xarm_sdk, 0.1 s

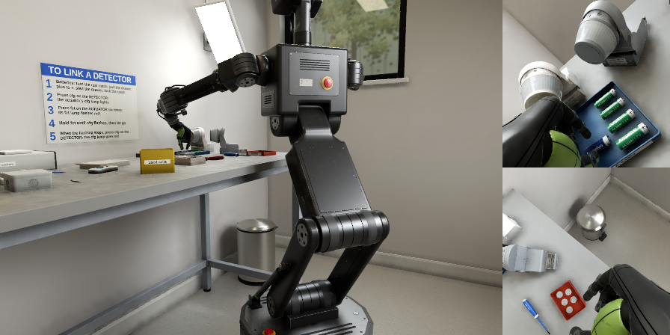R 433 -77 1135, -34 69 -63, 61 -35 -71, 25, tips 15 19 124, 15 74 125, 6 43 74, -10 40 67, -21 39 59. L 591 354 888, 0 1 -100, -60 80 1, 9, tips 15 -30 124, 15 -65 126, 7 -44 74, -10 -40 66, -21 -39 60. Base. Camera -1169 641 988, 93 -34 -12, -34 -94 -1
right.set_servo_cartesian([433.0, -76.8, 1134.6, -131.7, -17.7, 41.2])
right.set_gripper_position(218)
right.move_thumb(14.9, 19.1, 123.9)
right.move_index(15.1, 74.2, 125.3)
right.move_middle(6.2, 43.2, 74.4)
right.move_ring(-10.0, 40.1, 66.5)
right.move_little(-21.0, 39.0, 59.4)
left.set_servo_cartesian([591.5, 354.5, 887.8, 179.6, 0.3, -143.5])
left.set_gripper_position(81)
left.move_thumb(14.7, -30.3, 124.0)
left.move_index(14.9, -64.9, 125.7)
left.move_middle(6.6, -43.9, 73.7)
left.move_ring(-9.5, -39.9, 65.9)
left.move_little(-20.9, -38.8, 59.7)
base.move(0.0, 0.0, 0.0)

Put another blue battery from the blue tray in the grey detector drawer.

right.set_servo_cartesian([433.5, -76.8, 1134.4, -131.7, -17.6, 41.2])
right.move_thumb(15.1, 19.8, 123.9)
right.move_index(15.1, 74.2, 125.2)
right.move_middle(6.1, 43.2, 74.5)
right.move_ring(-10.0, 40.2, 66.7)
right.move_little(-21.5, 39.0, 59.0)
left.set_servo_cartesian([590.1, 354.0, 883.1, 179.6, 0.2, -143.1])
left.set_gripper_position(80)
left.move_thumb(14.6, -30.1, 124.0)
left.move_index(15.4, -65.0, 125.5)
left.move_middle(6.6, -43.9, 73.6)
left.move_ring(-9.5, -40.2, 66.1)
left.move_little(-20.7, -38.7, 59.8)
